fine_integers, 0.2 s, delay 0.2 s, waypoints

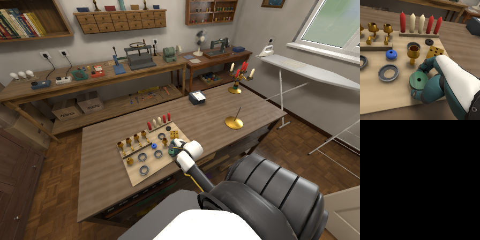R 383 -243 27, 21 38 -90, 87 -50 0, 41, tips 15 19 124, 24 75 125, 6 76 125, -9 41 58, -21 41 52. Base. Head -37 46. Camera 54 -52 696, 55 -42 -72, -61 -79 0
38322,-24294,2716,-24767,-14294,-5623,4128,1511,1912,12413,2387,7504,12506,588,7576,12490,-949,4079,5754,-2147,4061,5226,0,0,0,-6530,8001

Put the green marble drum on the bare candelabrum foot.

38695,-27097,5716,-25824,-12733,-5876,2693,1699,4300,11828,2276,6301,12281,590,6371,12161,-1056,4263,5589,-2127,4093,5125,5,63,4,-6515,8001
